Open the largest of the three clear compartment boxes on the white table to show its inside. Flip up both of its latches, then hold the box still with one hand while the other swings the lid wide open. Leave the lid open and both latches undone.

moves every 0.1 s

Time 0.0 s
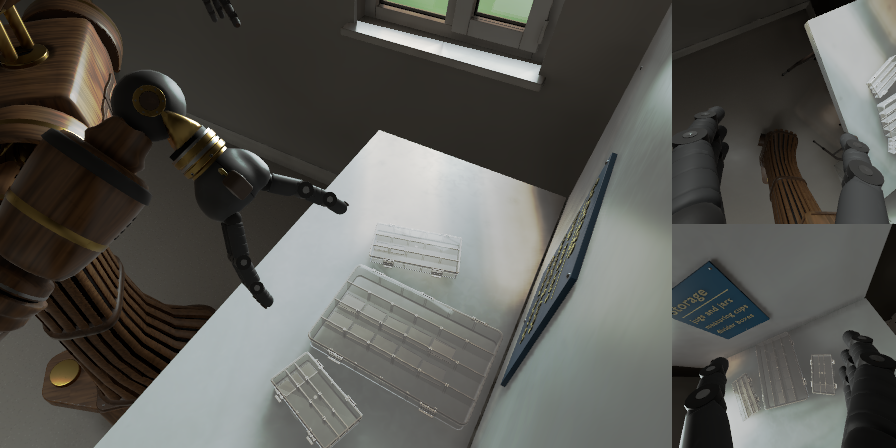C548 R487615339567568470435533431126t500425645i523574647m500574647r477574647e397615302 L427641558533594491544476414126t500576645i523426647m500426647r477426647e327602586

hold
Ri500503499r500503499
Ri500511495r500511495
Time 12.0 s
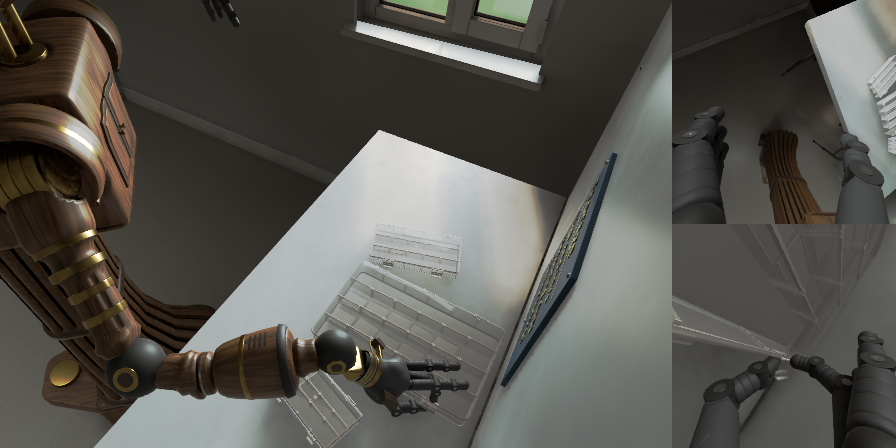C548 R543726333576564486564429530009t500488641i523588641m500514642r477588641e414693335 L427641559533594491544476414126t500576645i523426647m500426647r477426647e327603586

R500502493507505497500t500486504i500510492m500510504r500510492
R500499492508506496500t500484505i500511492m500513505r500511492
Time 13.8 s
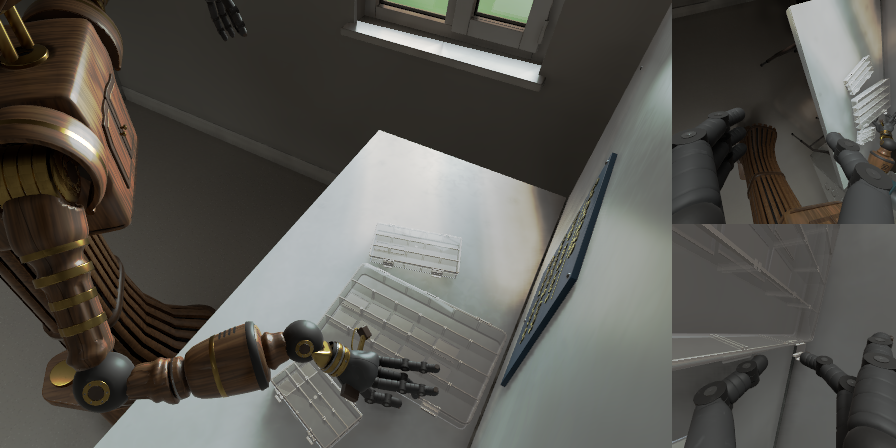C548 R530726337582551473552415497036t500472645i523596635m500526647r477596635e399697331 L434649551536589470544456422091t500558646i523450647m500450647r477450647e337630592

R463505522498514497500 L519517481484498499500t500492499i500511500m500511500r500511500
R466503521498512500500 L520516480484498499500t500491499i500511500m500511500r500511500
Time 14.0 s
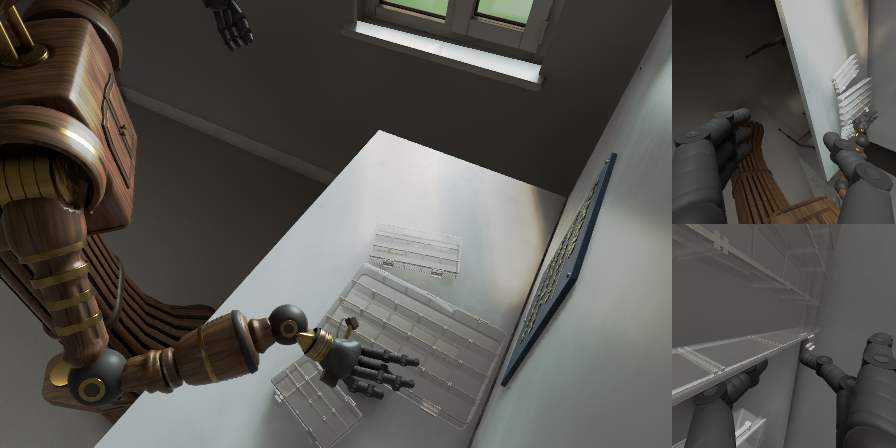C548 R521727341580548464549413492036t500472645i523596635m500526647r477596635e393702336 L438653547537584460545446429081t500555646i523456647m500456647r477456647e343642592

R469502521497510501500 L523514479485499500500t500490500i500505500m500505500r500505500
R471501520497509502500 L524513478485499501500t500490500i500505500m500505500r500505500
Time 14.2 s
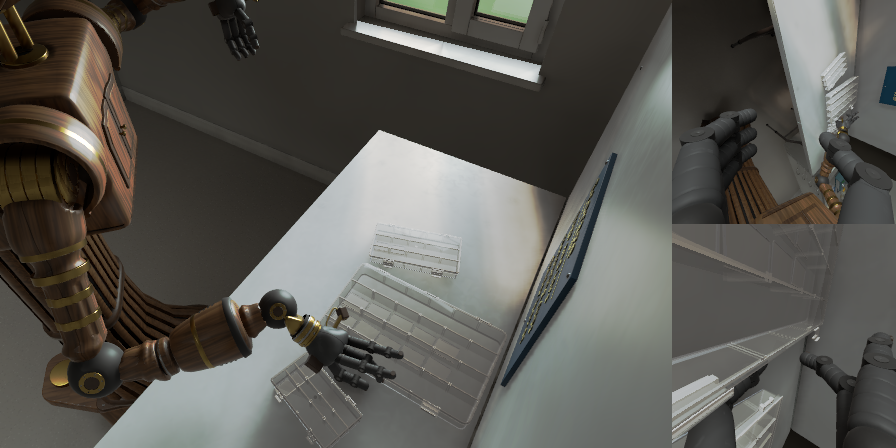C548 R514727346577548457549413490036t500472645i523596635m500526647r477596635e389706342 L442656542537579451546438436070t500549645i523461647m500461647r477461647e351656589

R473501519498509501500 L527514475484498501500t500490500
R475501517500509499500 L528514473484498502500t500490500
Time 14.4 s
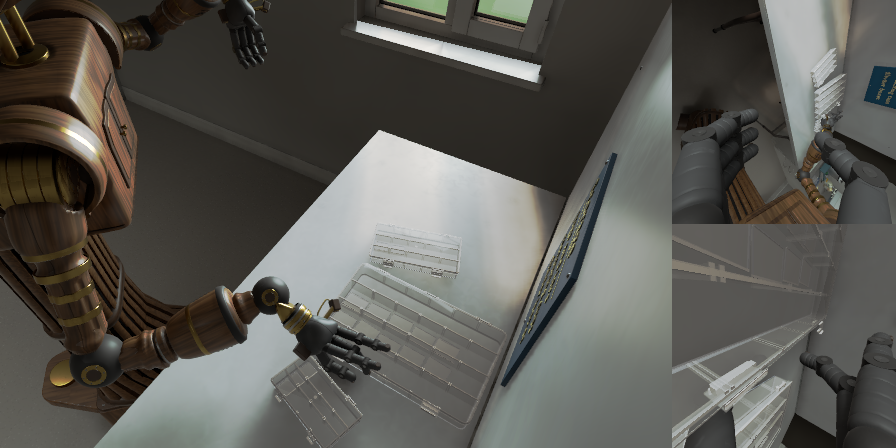C548 R508727350573548452549414488036t500472645i523596635m500526647r477596635e386711349 L448659536537573442547432445063t500544645i523463647m500463647r477463647e360669584

R477500515501508499500 L528512472484499503500t500496499i500505499m500505499r500505499
R480500513501507499500 L529511471484499504500t500499500i500501500m500501500r500501500
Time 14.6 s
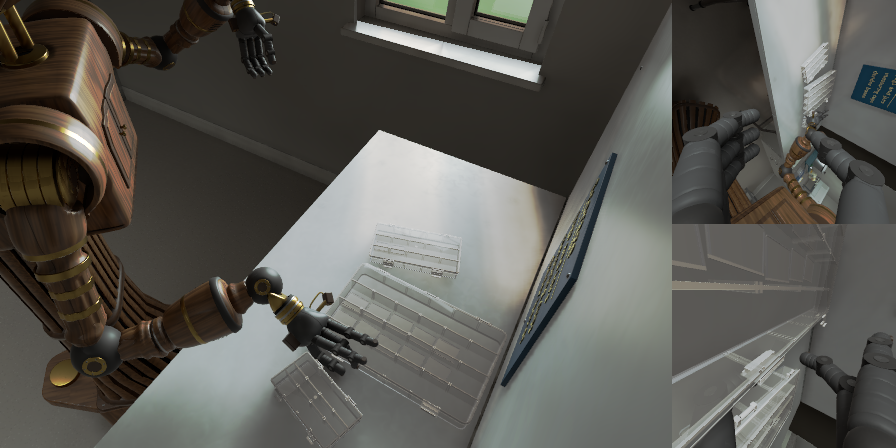C548 R503727354571548448547413484036t500472645i523596635m500526647r477596635e383714355 L455661530536566433549426454057t500539645i523465647m500465647r477465647e370680576

R483501511502505499500 L531510470484499506500t500494499i500503499m500503499r500503499
R487501509502503499500 L526508474487499505500t500497500i500499500m500499500r500499500
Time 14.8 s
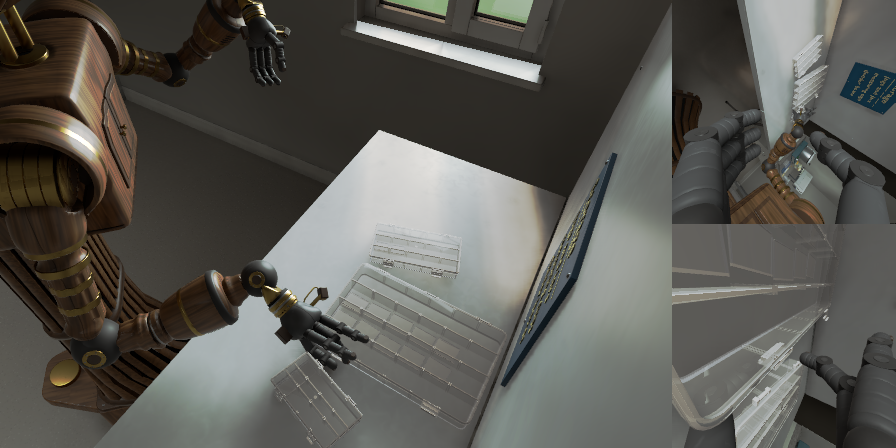C548 R499728356569548446546413481036t500472645i523596635m500526647r477596635e380715359 L461664523533558426553424464055t500539645i523466646m500466646r477466646e379688566

R493500504501501499500 L513504486494499502500t500498500
hold
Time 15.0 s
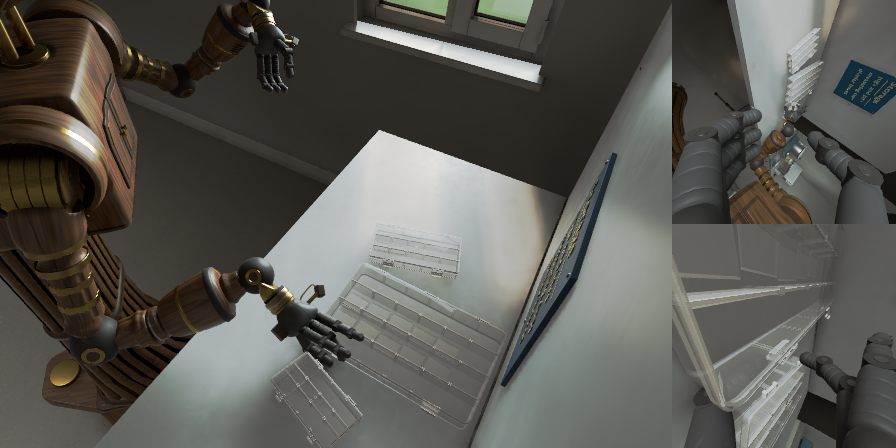C548 R498728357569548445545413480036t500472645i523596635m500526647r477596635e378716361 L465665519532555423555423468053t500537645i523466646m500466646r477466646e383691561

L498499501
hold
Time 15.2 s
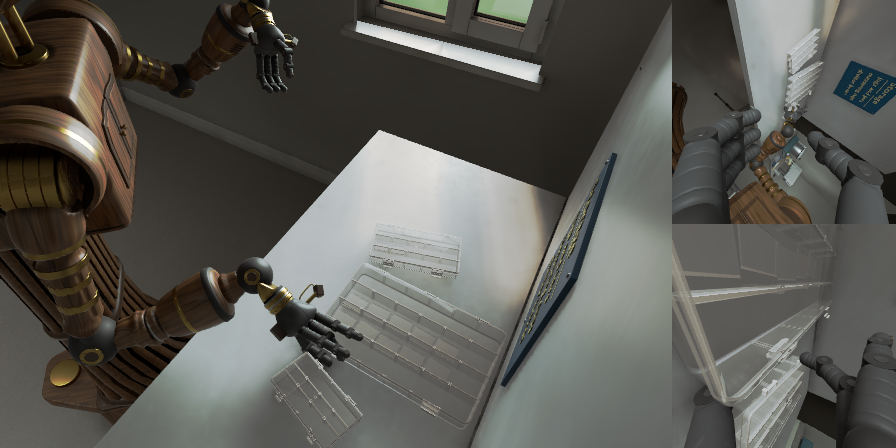C548 R497728357569548445545413480036t500472645i523596635m500526647r477596635e378716361 L464665519532555423555423468053t500537645i523465646m500465646r477465646e383691561

hold
hold
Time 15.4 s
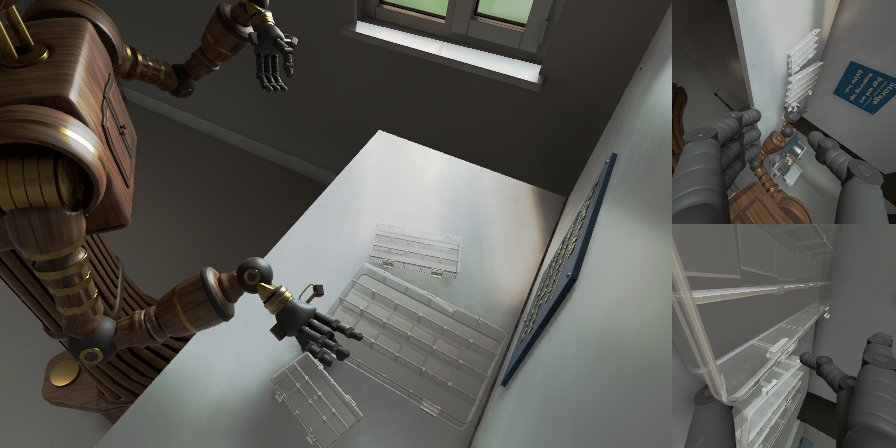C548 R497728357569548445545413480036t500472645i523596635m500526647r477596635e378716361 L465665520533555423555423468054t500537645i523465646m500465646r477465646e383691561

R500500500
R500500500
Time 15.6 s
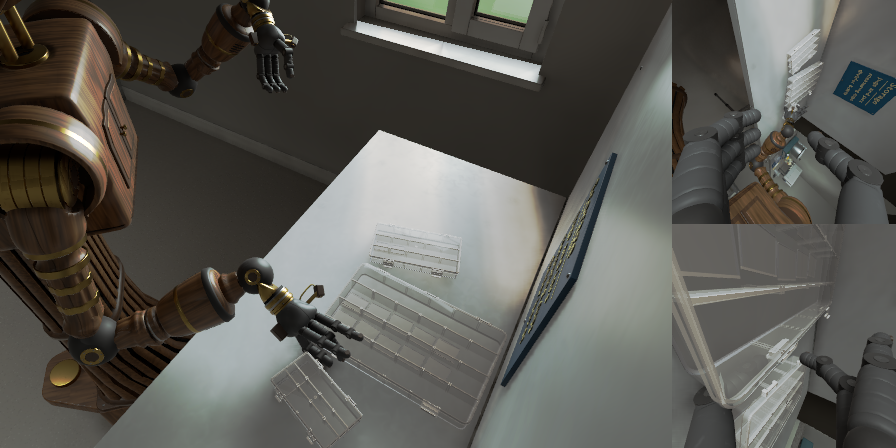C548 R498728357569548445545413480036t500472645i523596635m500526647r477596635e378716361 L465665519533555423555423468054t500537645i523465646m500465646r477465646e383691561

hold
hold
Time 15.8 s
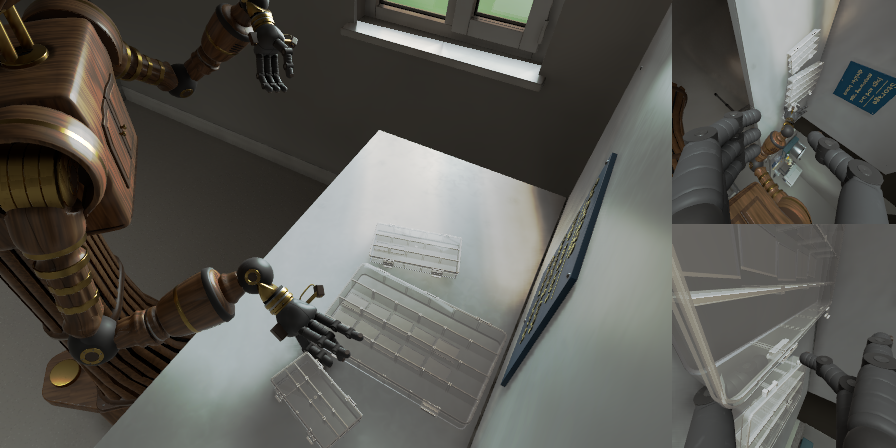C548 R498728357569548445545413480036t500472645i523596635m500526647r477596635e378716361 L465665520533555423555423468054t500537645i523465646m500465646r477465646e383691561

hold
R501500502496495502500t500499500m500501500
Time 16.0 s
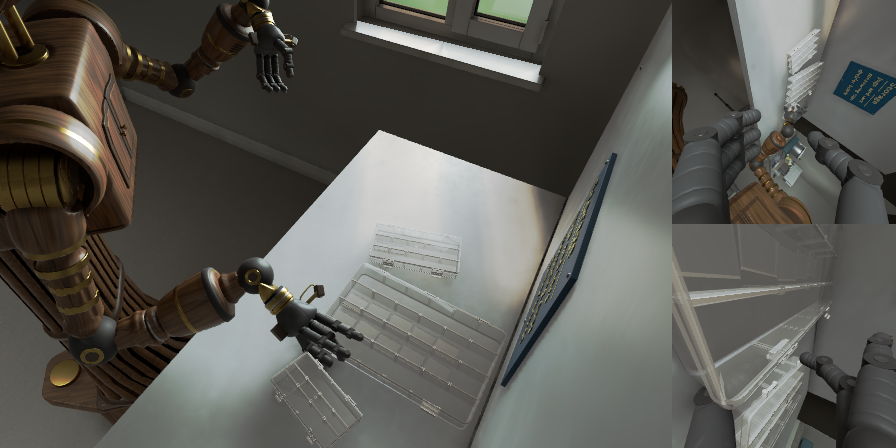C548 R498728357569548446545413481036t500472645i523596635m500526647r477596635e378716361 L465665519533555423555423468054t500537645i523465646m500465646r477465646e383691561

R502500504492491504500
R503500505491490505500
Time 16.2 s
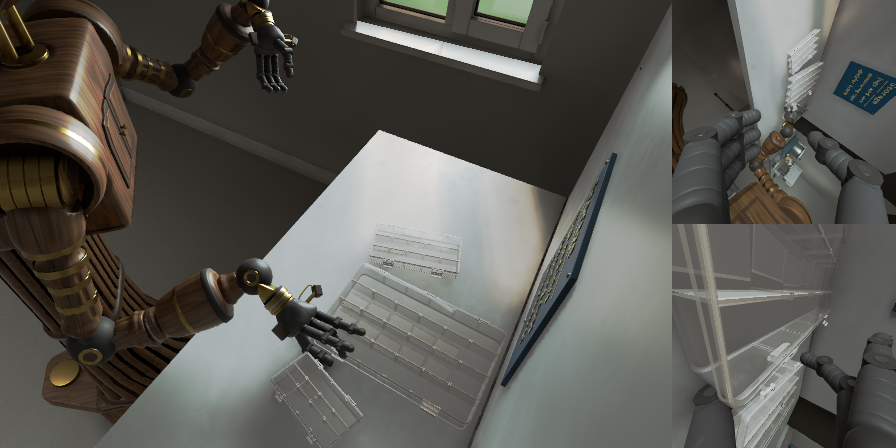C548 R498728359571547448550414491037t500472645i523596635m500527647r477596635e377716361 L465665520533555423555423468054t500537645i523465646m500465646r477465646e383691561

R503500505491490505500t500497500m500503500
R503500505491489505500
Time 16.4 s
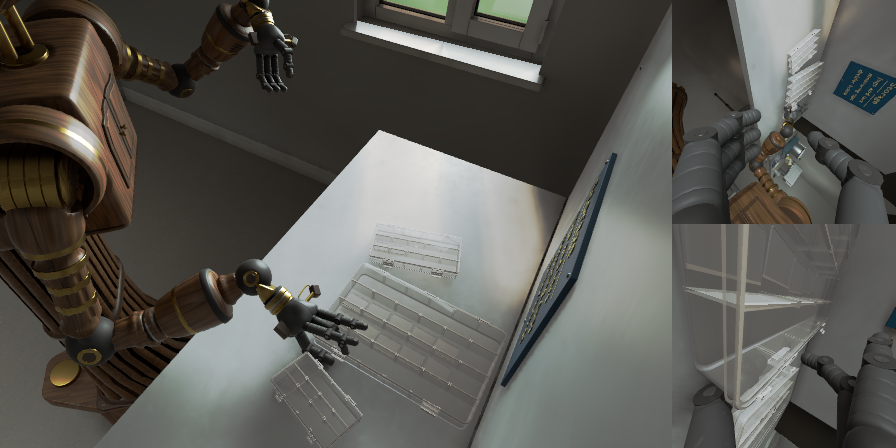C548 R499728360573546450554416501039t500471645i523596635m500528647r477596635e377716360 L465665520533555423555423468054t500537645i523465646m500465646r477465646e383691561

R503500506492490505500m500502500
R504501506492491505500
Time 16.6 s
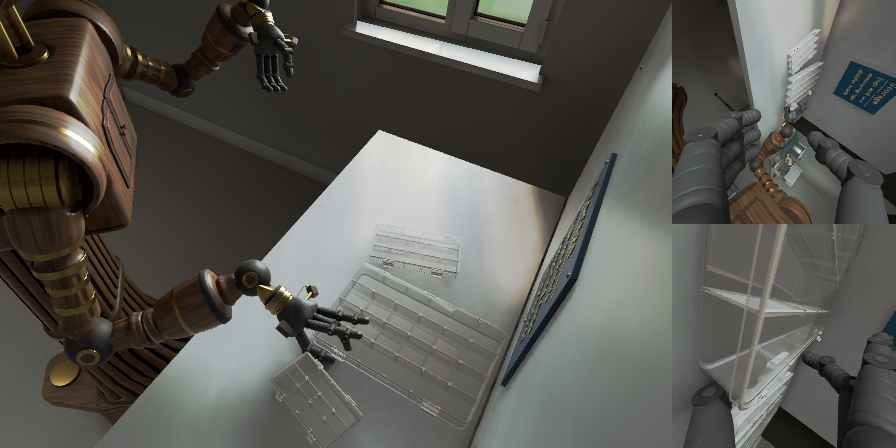C548 R500728361575546453556418510041t500470645i523596635m500529647r477596635e377716360 L465665519533555423555423468054t500537645i523465646m500465646r477465646e383691561

R504501507493492505500t500504500i500507494m500495500r500507494
R503501504496495504500t500505500m500494500
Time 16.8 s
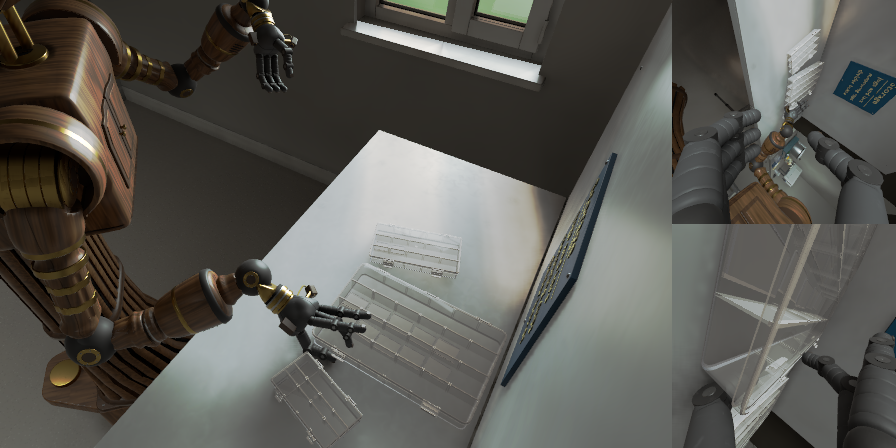C548 R501728363576547455559421517038t500472645i523598634m500527647r477598634e377716360 L465665520533555423555423468054t500537645i523465646m500465646r477465646e383691561

Rm500494500
R500500500t500505500m500494500
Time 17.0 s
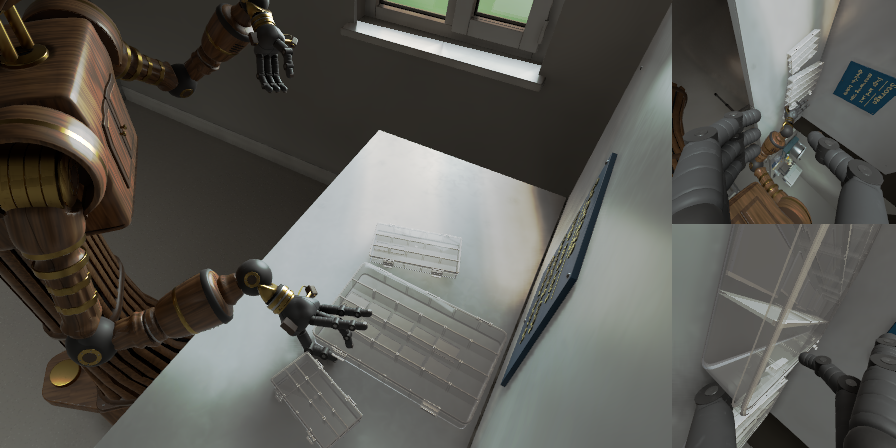C548 R501728363576547455559422518034t500473645i523600631m500525647r477600631e377716360 L465665520533555423555423468054t500537645i523465646m500465646r477465646e383691561

R500501500t500505500m500499500
R500501500t500505500m500500499
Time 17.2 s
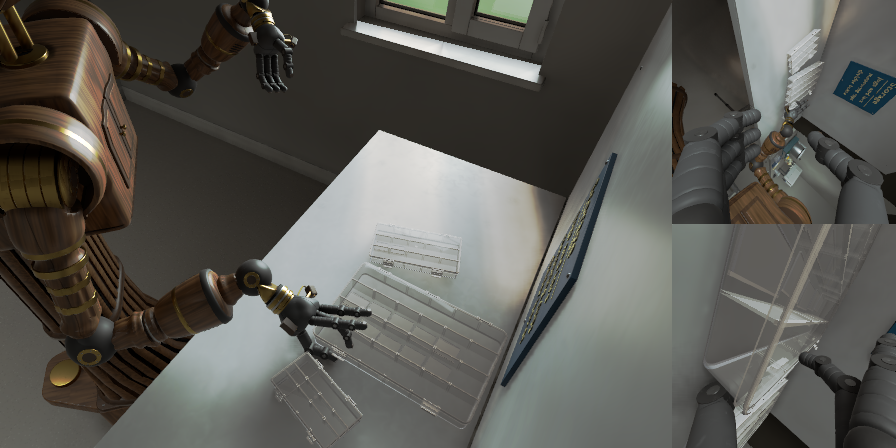C548 R501729363576547455559421518033t500474645i523601631m500525648r477601631e377716360 L465665519533555423555423468054t500537645i523465646m500465646r477465646e383691561

R500501500t500506498i500501499m500487496r500501499
R500501500497500501500t500517493i500499501m500469487r500499501
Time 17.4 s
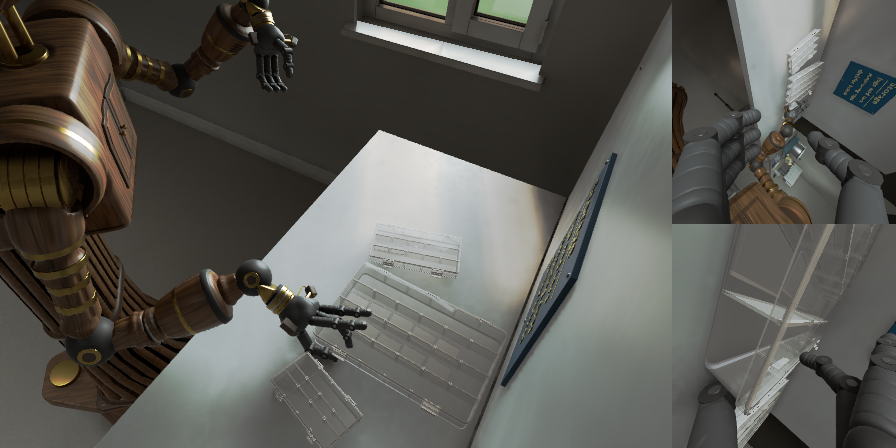C548 R501729363576547455559422519031t500476645i523600631m500525647r477600631e377716360 L465665519533555423555423468054t500537645i523465646m500465646r477465646e383691561

R500501500495500503500t500527487i500496504m500455476r500496503
R499502500494500505500t500529486i500493505m500452473r500493505
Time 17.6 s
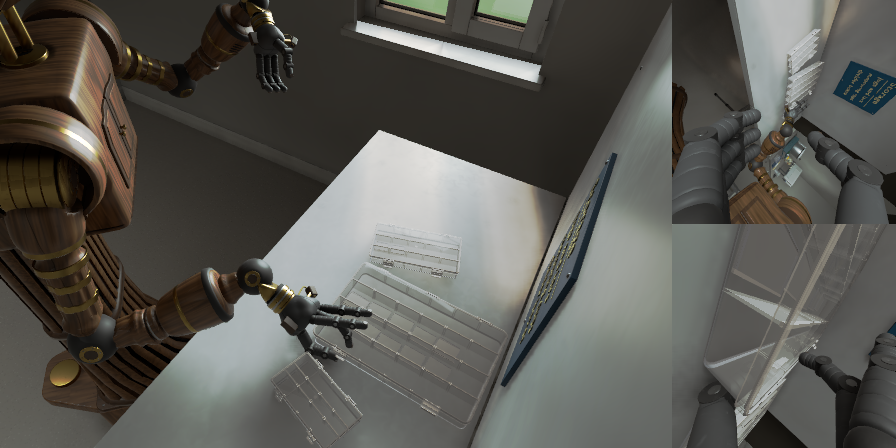C548 R501728363575546453560423522030t500477645i523598634m500525647r477598634e377716362 L465665519533555423555423468054t500537645i523465646m500465646r477465646e383691561

R499503499493500506500i500493506m500453473r500493505
R499503499493501506500i500493505r500493505
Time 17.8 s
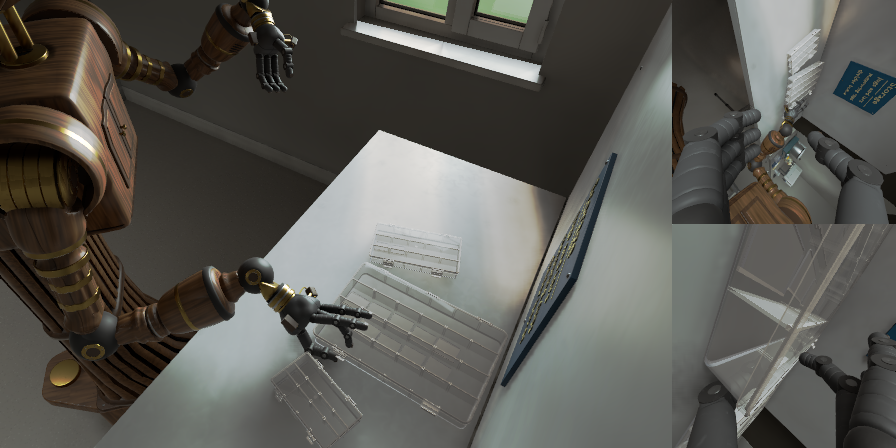C548 R501728362575545451561425525031t500477645i523593637m500525647r477593637e377717364 L464665520533555423555423468054t500537645i523465646m500465646r477465646e383691561

R499503499493500507500i500493504r500493504
R499503499493500509500i500494504r500493504
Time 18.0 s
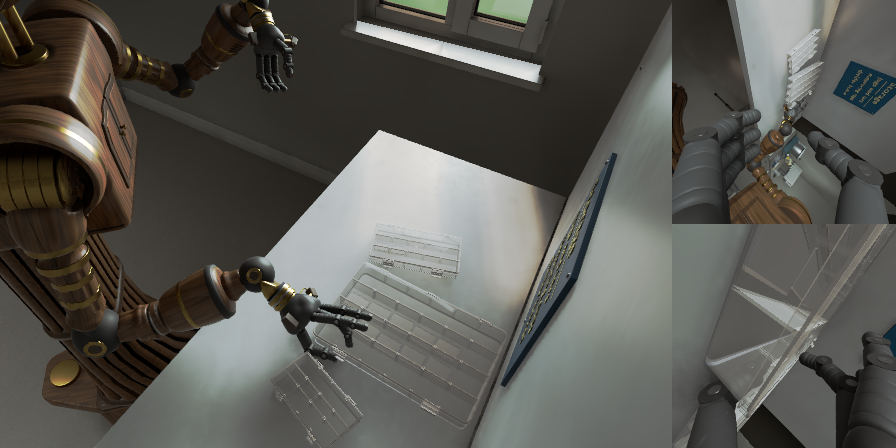C548 R501728362574544449563428529031t500477645i523588640m500525647r477588640e377717366 L464665520533555423555423468054t500537645i523465646m500465646r477465646e383691561

R499502498494501509500t500522490i500497502m500462482r500496502
R500501498499503504500t500507498i500502499m500486497r500502499
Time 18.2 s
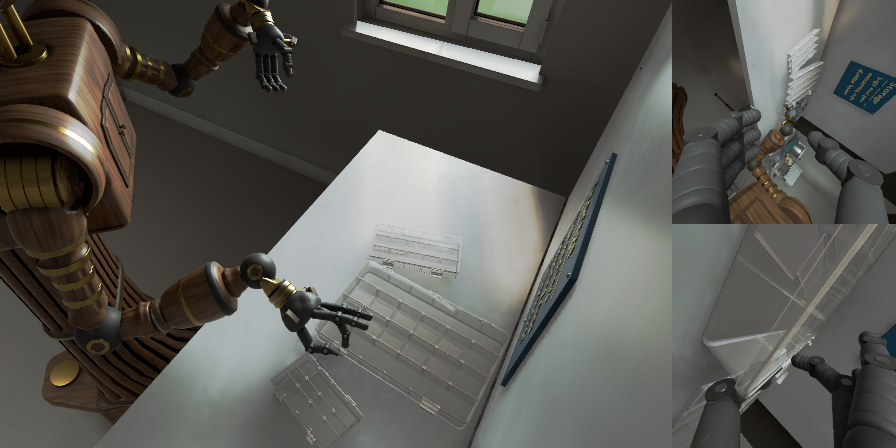C548 R501727362572544447565430530009t500490640i523587641m500516644r477586641e379718367 L464665520533555423555423468054t500537645i523465646m500465646r477465646e383691561

R501504496505505500500t500487505i500504498m500510503r500505498
R502501494508505498500t500485505m500511503
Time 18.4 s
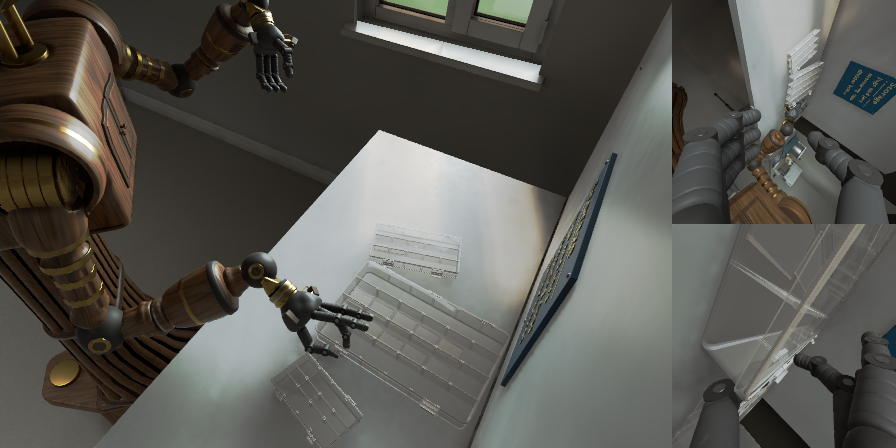C548 R501727362571545446564427524020t500483643i523590639m500521646r477591639e379718367 L465665520533555423555423468054t500537645i523465646m500465646r477465646e383691561

R503496494509505496500m500509502
R502492496509505494500t500493501i500501499r500501499
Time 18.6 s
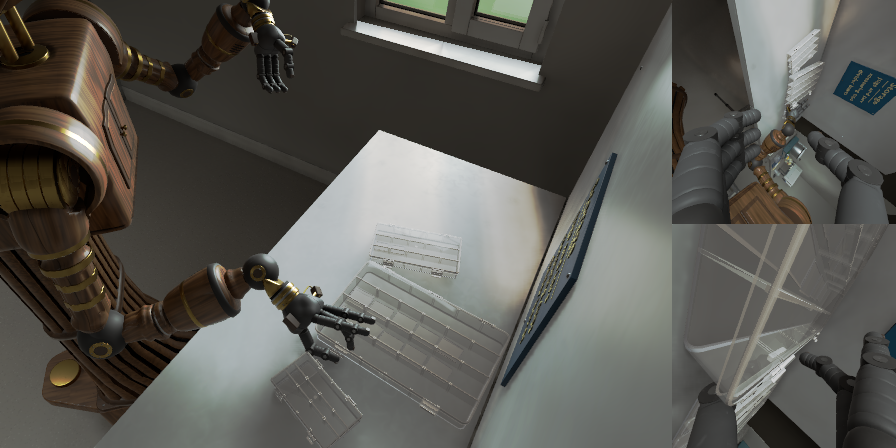C548 R502726360571546447562423517032t500476645i523591639m500526647r477592638e380717365 L465665519533555423555423468054t500537645i523465646m500465646r477465646e383691561

R500492497508505493500t500496500i500505496m500501500r500504497
R501492497508505493500t500497500i500507495r500508493
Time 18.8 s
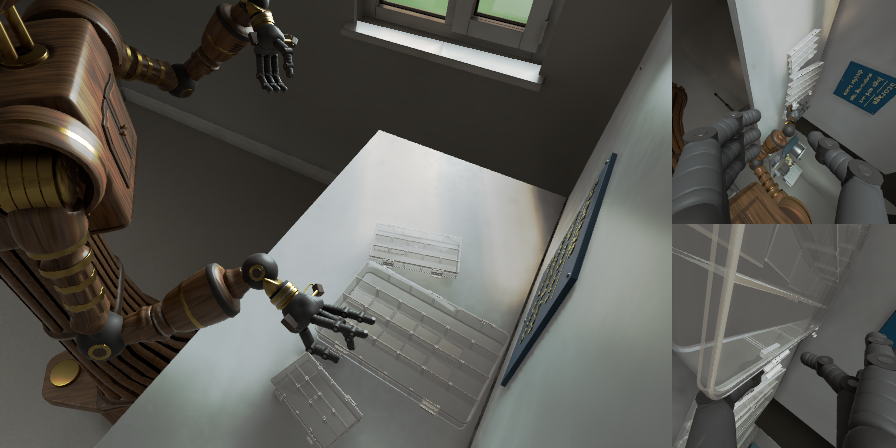C548 R502725360572545447558419510035t500474645i523593637m500527647r477592638e381717364 L465665520533555423555423468054t500537645i523465646m500465646r477465646e383691561

R501493497508505494500i500509493r500509493
R501496498505503496500i500507494r500507494
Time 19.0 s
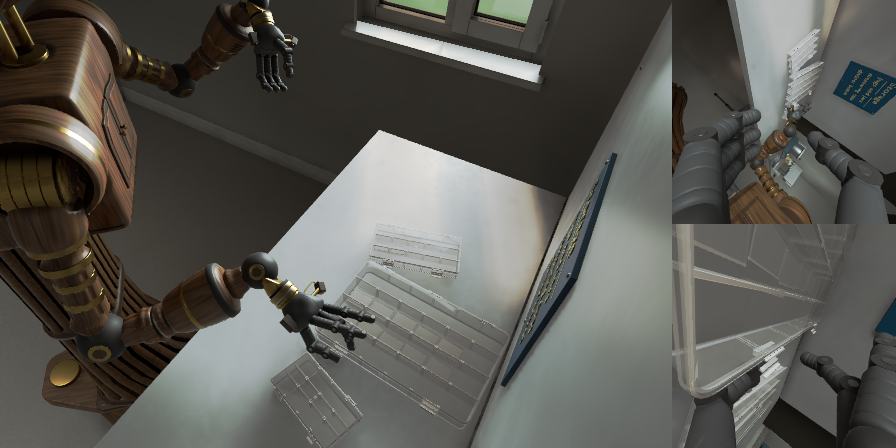C548 R502723359572545447555416503036t500473645i523599632m500527647r477597635e381716362 L465665520533555423555423468054t500537645i523465646m500465646r477465646e383691561

Rt500499500r500506495
hold
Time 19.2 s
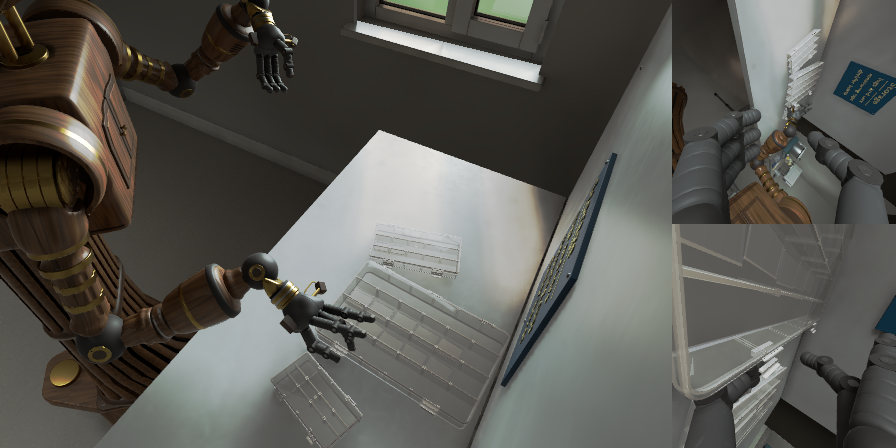C548 R502723359572545447554416503037t500472645i523599632m500527647r477599633e381716362 L465665519533555423555423468054t500537645i523465646m500465646r477465646e383691561

Ri500503497r500504496
Ri500502498r500502498
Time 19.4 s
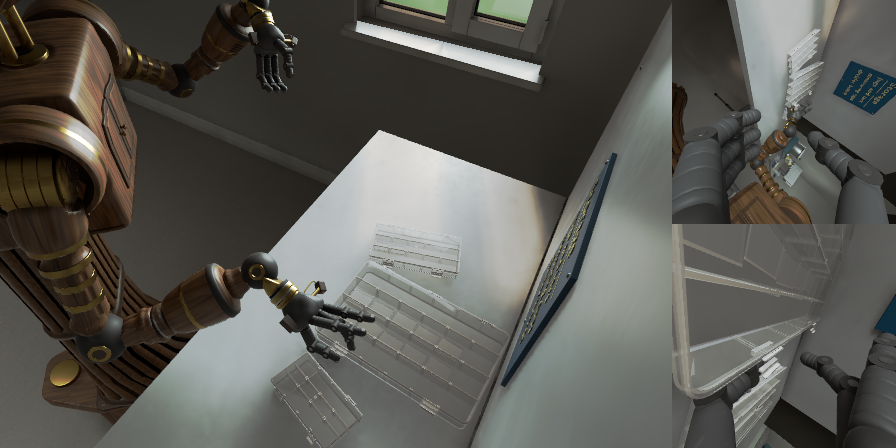C548 R502723359572545447554416503037t500472645i523599632m500527647r477600632e381716362 L465665520533555423555423468054t500537645i523465646m500465646r477465646e383691561

Rr500502498
Rr500502498
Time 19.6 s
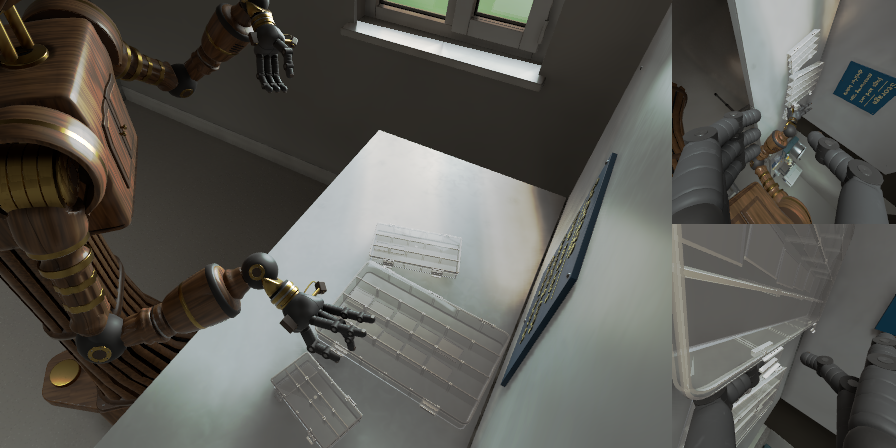C548 R502723359572545447554416503037t500472645i523598633m500527647r477599632e381716362 L465665519533555423555423468054t500537645i523465646m500465646r477465646e383691561

R499499500
Ri500503498
Rr500502498
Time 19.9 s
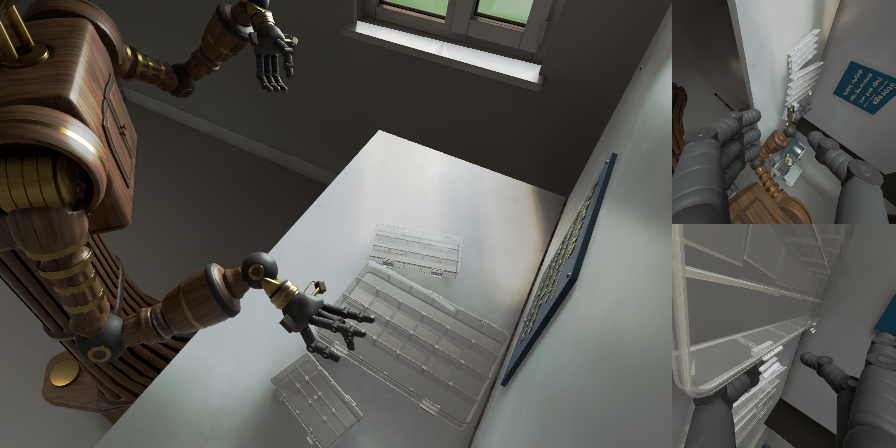C548 R502723359572545447554416503037t500472645i523598633m500527647r477598633e381716362 L465665520533555423555423468054t500537645i523465646m500465646r477465646e383691561

Ri500504497
Ri500502498
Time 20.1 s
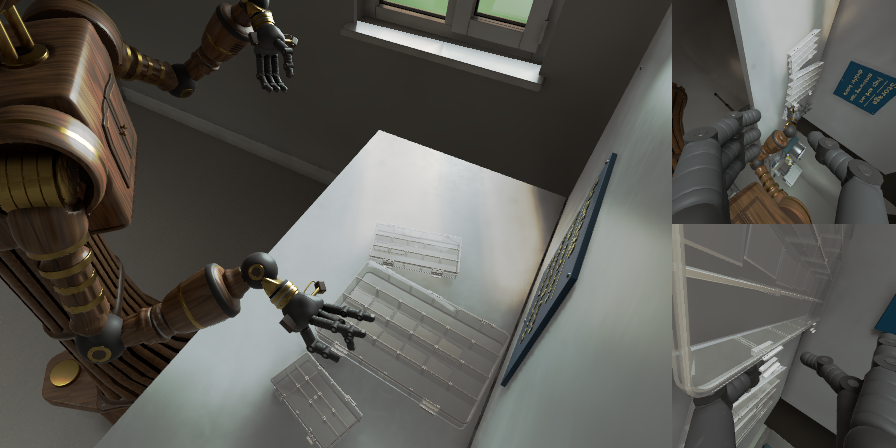C548 R502723359572545447554416503037t500472645i523601631m500527647r477597634e381716362 L465665519533555423555423468054t500537645i523465646m500465646r477465646e383691561

R500500501500502500500r500502498 L506501495497500502500
R502500504500503500500i500501499 L516503487492500504500
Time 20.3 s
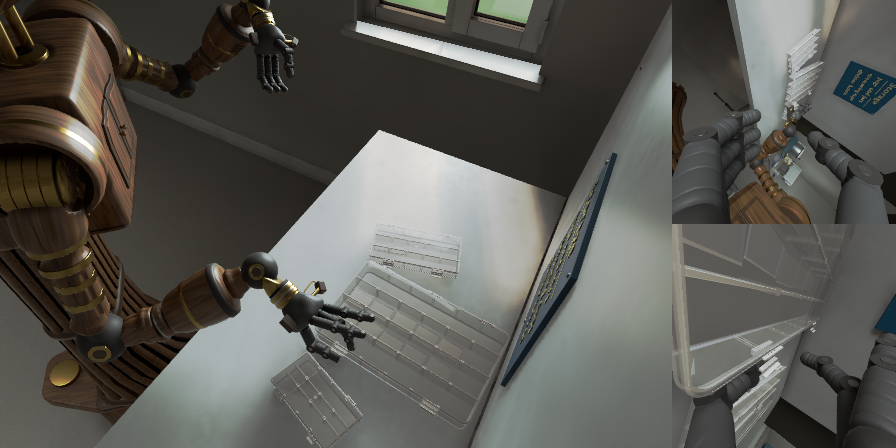C548 R502723359571545446554416502037t500472645i523600632m500527647r477596634e381716363 L466665519532554422556423470054t500537645i523465646m500465646r477465646e384691560

R503496505i500503497r500505496 L526506478489500506500
R502487503500499500500r500506495 L532507472487500509500
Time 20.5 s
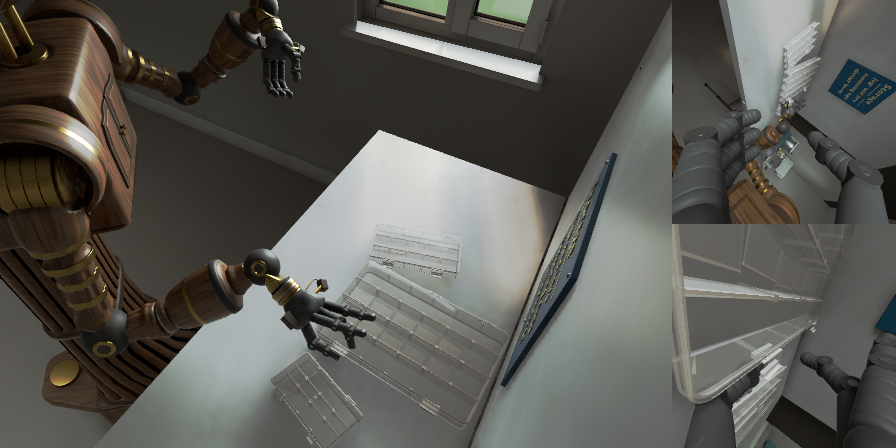C548 R502722361571545445555416502037t500472645i523599632m500527647r477596635e383717366 L471666514529548418559423476054t500537645i523465646m500465646r477465646e390694552

R501477501500495500500t500501500 L534508467486501511500
R501468502500492500500 L534507463487501512500
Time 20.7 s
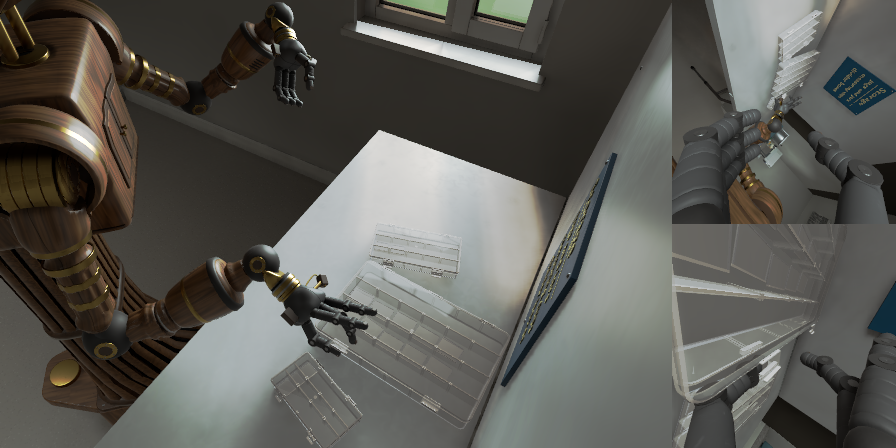C548 R503718361572545447554416504037t500472645i523599632m500527647r477601631e383716363 L479668507525541412566426484054t500537645i523465646m500465646r477465646e397695543

R502460505500490500500 L533507461488501513500
R505454508500490500500 L533507461489501513500
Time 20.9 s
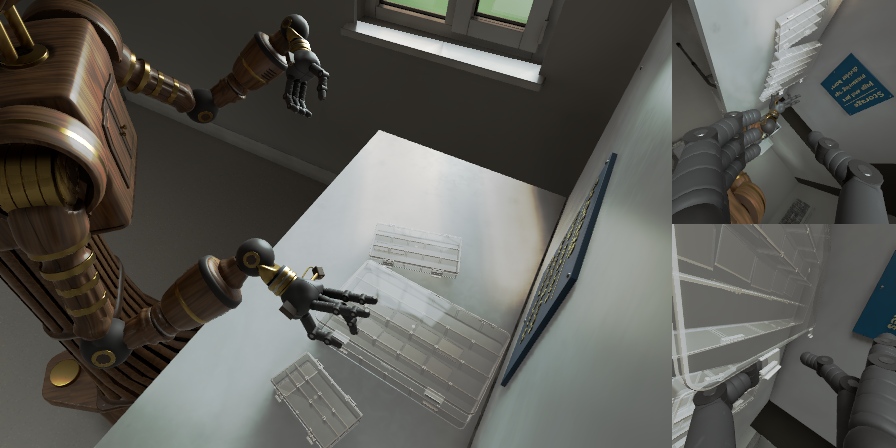C548 R503709362576545453554416508037t500472645i523599632m500527647r477601630e386714357 L486669498520535408573432489054t500537645i523465646m500465646r477465646e404695533

R508452513500489500500 L533507460489501514500
R511452517500488500500 L532507459490501515500
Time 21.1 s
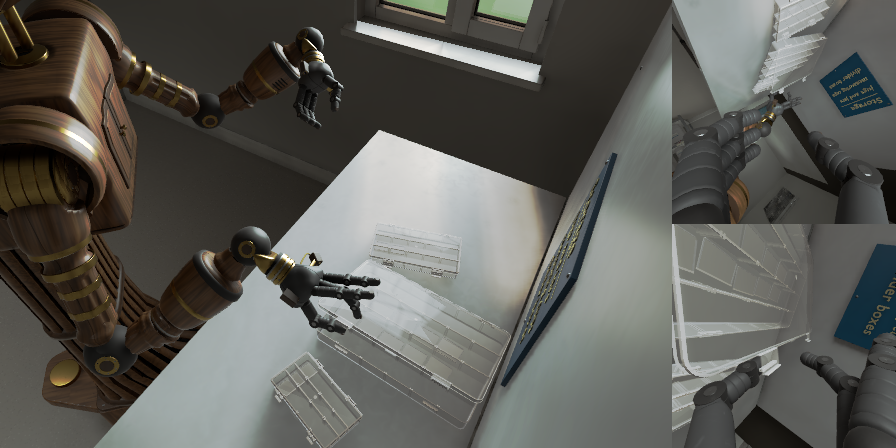C548 R505699365580545459553416512037t500472645i523599632m500527647r477601630e391712353 L493671489515529405580440494054t500537645i523465646m500465646r477465646e411693525

R513453521500489501500 L531507458491501515500
R515455524501489500500 L530506457492500515500
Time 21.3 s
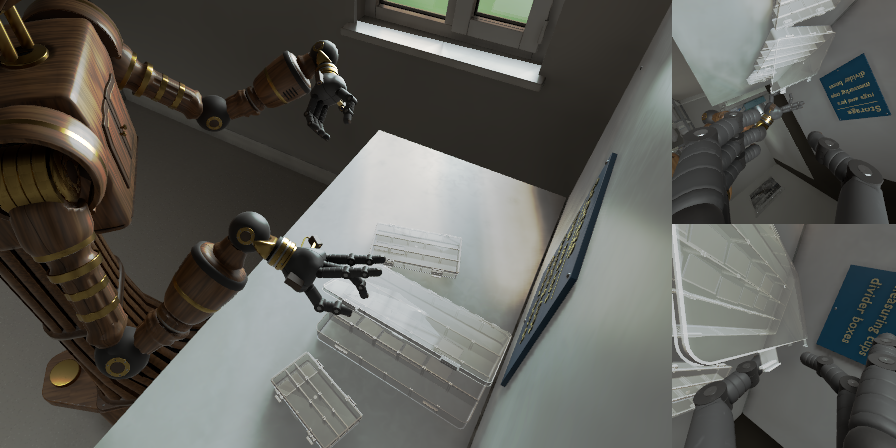C548 R508688369583545466552416517037t500472645i523599632m500527647r477602630e399710352 L500672479510524403586450497054t500537645i523465646m500465646r477465646e416689517

R517458528501489500500 L528506456493500516500
R519461531500490500500 L526506455494500516500
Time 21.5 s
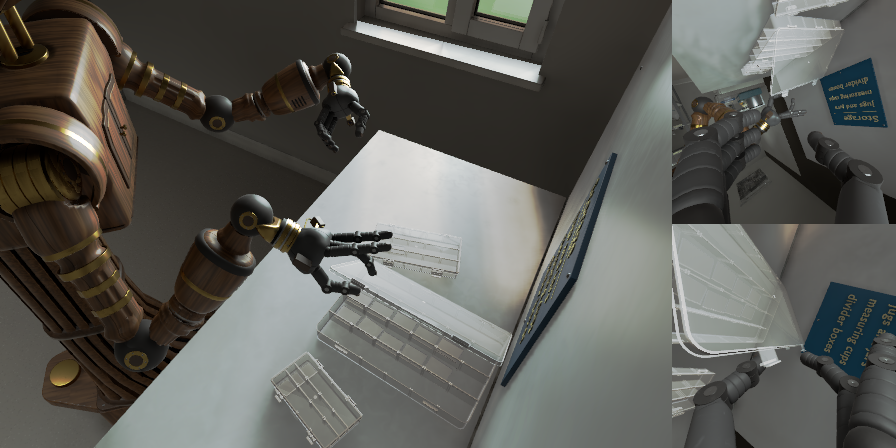C548 R512679376585545474551416520037t500472645i523599632m500527647r477602630e408709356 L506674469507519402592461499054t500537645i523465646m500465646r477465646e421685511

R522465535500491500500 L525506455494499516500
R523470537500491500500t500502500 L523505455495498517500
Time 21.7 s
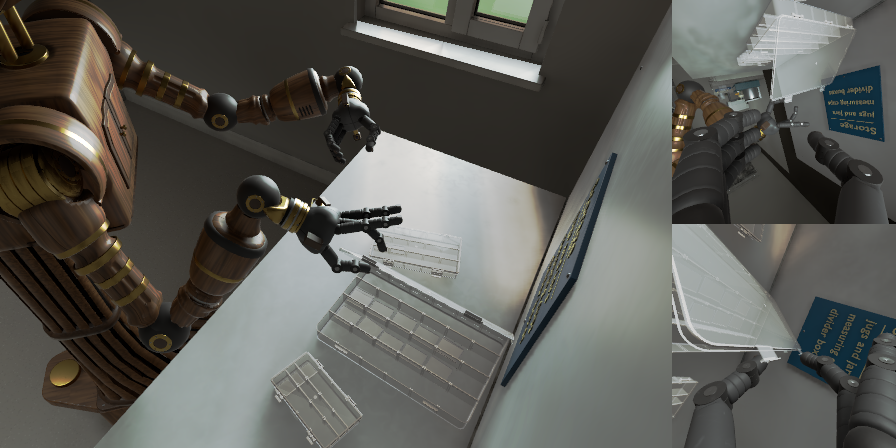C548 R517671383587545480549416524037t500472645i523599632m500527647r477602630e416709367 L511675458504515401596473500054t500537645i523465646m500465646r477465646e425680506

R524475538500491500500 L521505455496498516500
R525479539500492499500 L518504455497498515500
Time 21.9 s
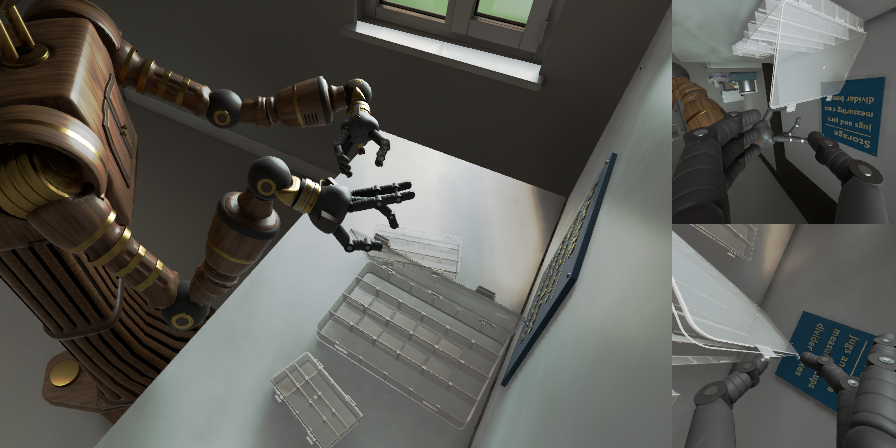C548 R523666392588546486548417528036t500473645i523599632m500527647r477602630e423707379 L516676448503512401599485501054t500537645i523465646m500465646r477465646e428674501

R524483538500492499500 L514503459498497514500
R522488536500493500500t500499500 L511503467500497512500
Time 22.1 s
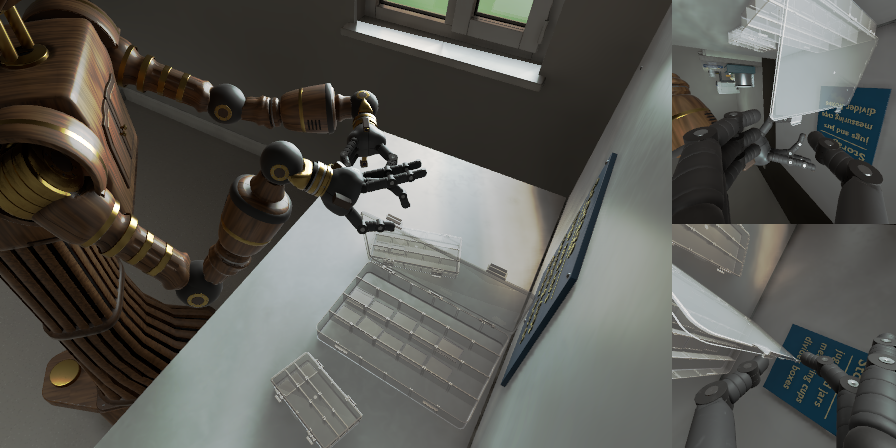C548 R528662400589545491546417530036t500473645i523599632m500527647r477602630e428704390 L519677438503511401600496503054t500537645i523465646m500465646r477465646e431668497

R520493532500495500500t500499500 L508503475500497509500
R517496528500495499500 L505501482500498506500
